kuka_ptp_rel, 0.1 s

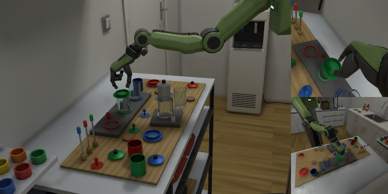R joints 44 -4 58 -66 -5, 711 -109 151, 0 -1 -100, 99 12 0, 19, tips 15 23 124, 15 70 125, 6 44 74, -10 40 66. Torso joints 845. Base. Camera 565 1213 709, 3 -91 -42, -100 -1 -6

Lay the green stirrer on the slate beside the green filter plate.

PTP_REL {A1 -0.21, A2 -0.09, A3 0.54, A4 -0.27, A5 -0.04}
GRIP(14.6)
SET_thumb({thumb_x 0.0, thumb_y 1.0, thumb_z -1.0})
SET_index({index_x 0.0, index_y -1.6, index_z -1.1})
SET_middle({middle_x 0.0, middle_y 0.0, middle_z -2.1})
SET_ring({ring_x 0.0, ring_y 0.0, ring_z -2.1})
SET_base({forward -4.0, left 0.0, turn_left 1.11})
